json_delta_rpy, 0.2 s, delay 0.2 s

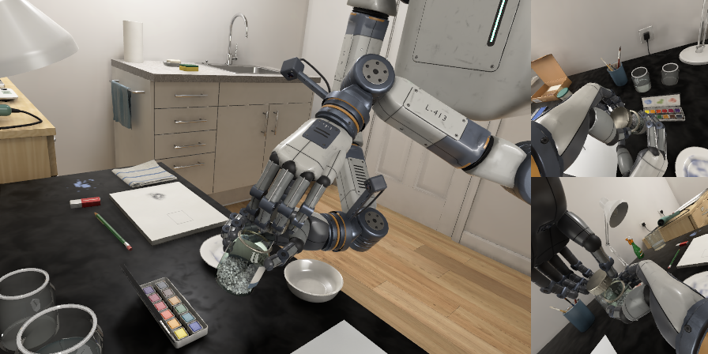R 420 -54 131, 95 29 -13, 32 -91 27, 49, tips 16 14 124, 21 76 125, 4 81 125, -12 79 121, -28 76 109. L 409 -43 187, 23 -20 -95, -90 -40 -14, 41, tips 14 -17 124, 22 -72 125, 4 -75 126, -12 -67 122, -28 -69 109. Camera 703 270 401, -63 -69 -36, -76 64 11

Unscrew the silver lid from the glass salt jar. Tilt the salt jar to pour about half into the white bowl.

{"right": {"position": {"x": -3.8, "y": -1.7, "z": 0.1}, "rotation": {"roll": -3.0, "pitch": 1.1, "yaw": 0.7}, "grip": 0.36}, "left": {"position": {"x": -4.3, "y": 7.6, "z": 2.1}, "rotation": {"roll": 0.8, "pitch": -0.3, "yaw": -1.7}, "grip": 0.27}}
